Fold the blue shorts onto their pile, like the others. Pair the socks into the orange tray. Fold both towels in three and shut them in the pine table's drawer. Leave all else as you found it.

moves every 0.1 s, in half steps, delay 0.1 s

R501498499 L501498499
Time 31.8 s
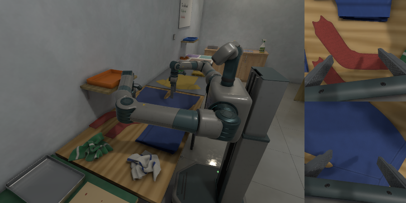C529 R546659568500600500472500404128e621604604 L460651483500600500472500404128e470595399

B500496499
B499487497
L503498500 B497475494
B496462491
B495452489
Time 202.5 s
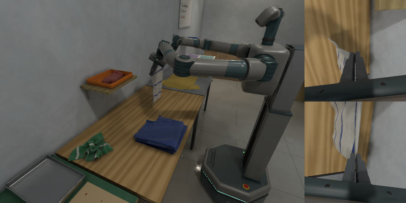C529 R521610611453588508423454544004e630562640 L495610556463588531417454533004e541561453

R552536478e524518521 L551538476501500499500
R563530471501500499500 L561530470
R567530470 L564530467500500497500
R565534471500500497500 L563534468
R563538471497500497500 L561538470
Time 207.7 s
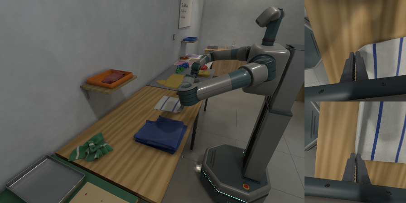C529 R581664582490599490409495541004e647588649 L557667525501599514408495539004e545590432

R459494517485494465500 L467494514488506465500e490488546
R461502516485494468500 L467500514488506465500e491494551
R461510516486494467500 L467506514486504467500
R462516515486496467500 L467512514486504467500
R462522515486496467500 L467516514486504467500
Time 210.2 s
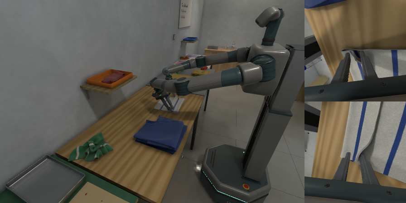C529 R559675591541586469418549528028e614595615 L537675534550586491423549541028e547596469

R451484523509504522500 L447484528510498520500e496474517
R448478525510504526500 L444478531513496526500
R449474524512504529500 L444474531512496529500
R450472525514504531500 L446470529514496531500
R449474524514504531500 L444474531514496531500
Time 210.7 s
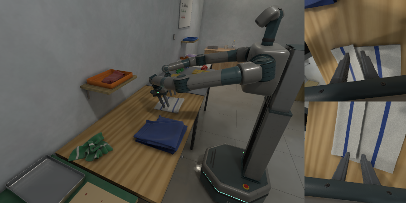C529 R547672597524594476411531533031e615590619 L525671541533594500415530542031e545590469

R447478528512506529503 L443480532512496529503
R443490529511506528500 L440490532511494528500
R442504531510506526500 L439504533510494526500
R442516531509504522500 L440518532509494522500
R446526527507504517500 L446526529507496517500
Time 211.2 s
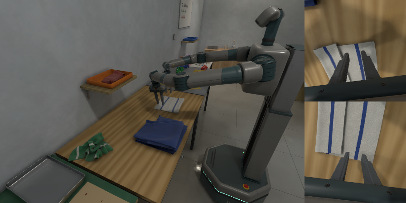C529 R537670602506598482409513538034e616587621 L514670547516598508410512541034e545588469

R456528523506504513500 L456528523506496513500
R468524515 L466524516
R482514510502502506500 L482514510502498506500
hold
hold
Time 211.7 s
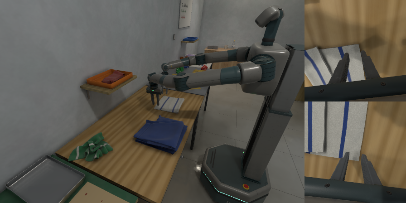C529 R528675606499599485409505540034e613589616 L506675552510599511408504539034e547590474

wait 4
R503498497 L503498497
hold
hold
R503496497
hold
hold
R504502499 L503502497e502500514
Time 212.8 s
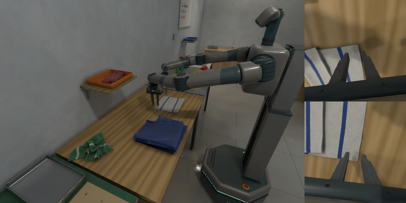C529 R528675606498599486409504541034e613589616 L506675552509599511408504539034e546591474

R504510499 L503508497e503504516
R503520500 L503518497e505510520
R503524500 L504524499
R503524500 L504524499
R503518497 L504518499
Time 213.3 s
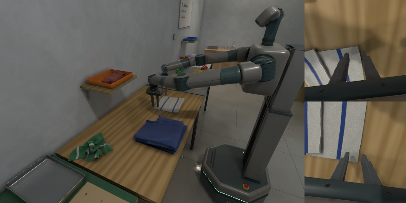C529 R528679606498599486409504541034e613592614 L506679551509599511408504539034e547592475

R504510499 L503510500500500500500
hold
hold
R504498499500502500500
hold
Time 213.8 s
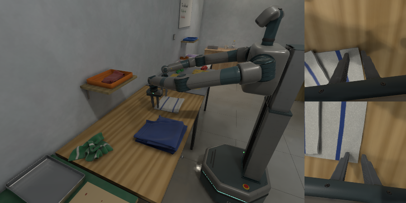C529 R528681607498599486409504541034e613593614 L506681552509599511408504539034e548593476

hold
hold
R503498497 L503498497
R503502497 L503500497
R504504499 L503504497
R503506500
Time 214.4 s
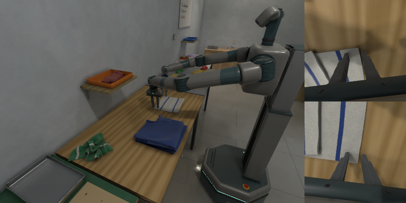C529 R528681606498599486409505541034e612593613 L506681551509599511408504539034e548593475

R503504500 L503506500
R503506500 L503504500
R504504499 L504504499
R504506499 L503502497
R504506499
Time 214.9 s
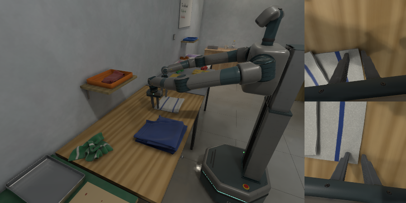C529 R528683606498599485409505541034e612594612 L506682551509599511408504539034e548594476

R504506499 L501502499
hold
hold
hold
R504506499500500500493 L504500499500500500493
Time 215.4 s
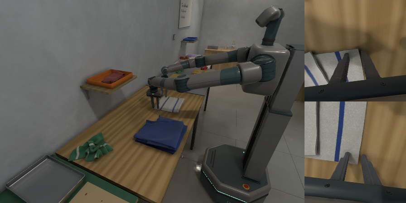C529 R528683606499599486409505541034e612594612 L506683551509599511408504539034e548594476

R506504498 L506500498
R509504498501500501488 L506500498500500500493
R510504496 L507502496
R510506496501500501492 L507502496500500500492
R510504496500500500500 L509504495
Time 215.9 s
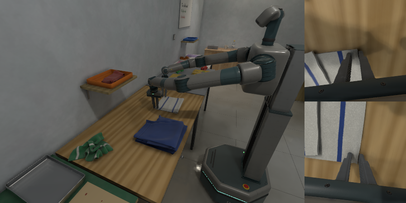C529 R529683606498599486409504541013e613594614 L507683551509599511408504539013e548594476

R510506496500500500495 L507504496500500500495
R510504496 L509504495
R510506496500500500495 L509504495500500500495
L510504496
R510506496
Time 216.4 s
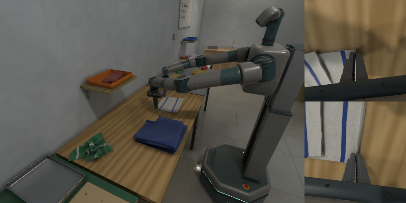C529 R530683605498599486409504542004e614594615 L508683551509599512408504539004e547594474

R509504498 L507504496
hold
R507506499
L503506497
hold
hold
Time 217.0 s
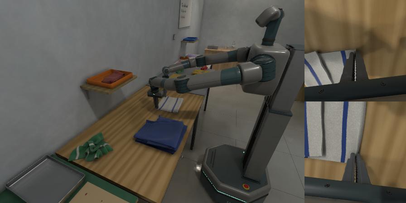C529 R530683605498599486409504542004e614594616 L508683550509599512408504539004e547594473

hold
hold
Re498520486
Re501528486
Re502534485
Re501534483
